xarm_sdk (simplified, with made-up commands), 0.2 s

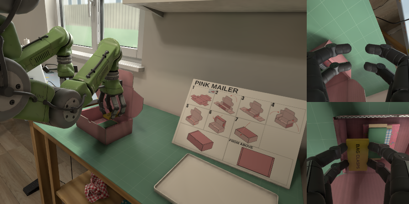R 449 -35 108, 4 -1 -100, -2 100 -1, 34, tips 18 -25 146, 18 25 146, -18 25 146, -18 -26 146. L 405 228 133, 10 4 -99, 48 87 8, 21, tips 19 19 131, 18 -18 130, -18 -19 130, -18 19 130. Base. Camera 9 -584 417, 75 57 -33, 63 -77 9
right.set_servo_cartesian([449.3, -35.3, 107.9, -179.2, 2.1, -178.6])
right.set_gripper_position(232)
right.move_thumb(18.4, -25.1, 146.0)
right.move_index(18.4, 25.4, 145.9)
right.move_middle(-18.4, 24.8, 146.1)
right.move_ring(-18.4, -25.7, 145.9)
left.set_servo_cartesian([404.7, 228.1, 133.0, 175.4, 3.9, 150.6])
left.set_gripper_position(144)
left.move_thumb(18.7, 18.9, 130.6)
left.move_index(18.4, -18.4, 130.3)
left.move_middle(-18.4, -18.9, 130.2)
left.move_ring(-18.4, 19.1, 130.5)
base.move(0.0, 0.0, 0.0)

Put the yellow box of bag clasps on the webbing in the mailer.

right.set_servo_cartesian([451.5, 14.8, 85.3, -179.8, 2.2, -178.8])
right.set_gripper_position(134)
right.move_thumb(18.4, -11.6, 141.5)
right.move_index(18.4, 5.8, 139.3)
right.move_middle(-18.4, 5.2, 139.5)
right.move_ring(-18.4, -6.2, 139.5)
left.set_servo_cartesian([404.4, 228.4, 132.9, 175.4, 4.0, 150.6])
left.set_gripper_position(145)
left.move_thumb(18.9, 18.9, 130.6)
left.move_index(18.4, -18.6, 130.5)
left.move_middle(-18.4, -18.7, 130.3)
left.move_ring(-18.4, 19.2, 130.4)
base.move(0.0, 0.1, 0.0)
